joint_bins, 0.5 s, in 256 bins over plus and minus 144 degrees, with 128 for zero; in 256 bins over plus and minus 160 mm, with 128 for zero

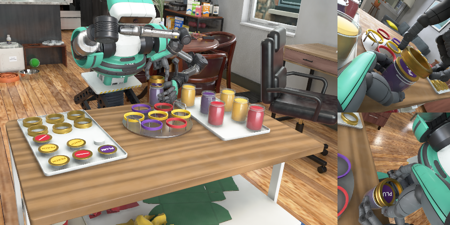R joints 134 11 -104 87 140 -114 -142, 410 -19 131, -1 0 -100, -80 -60 1, 65, tips 15 6 125, 23 87 126, 6 86 125, -10 43 56, -22 42 51. L joints 37 63 -47 138 53 -14 83, 410 -17 53, -16 -96 -24, -99 17 -1, 59, tips 15 -11 124, 21 -85 126, 4 -86 125, -12 -85 122, -28 -81 109. Torso joints 120. Base. Camera 1612 -965 580, -71 60 -37, 63 77 6

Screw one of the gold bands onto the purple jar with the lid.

126 128 127 129 128 131 130 135 128 128 128 128 128 128 128 128 128 128 128 128 128 128 128 128 128 128 128 128 128 128 117 129 129 129 128 128 128 128 128 128 128 128 128 128 128 128 129 128 128 128
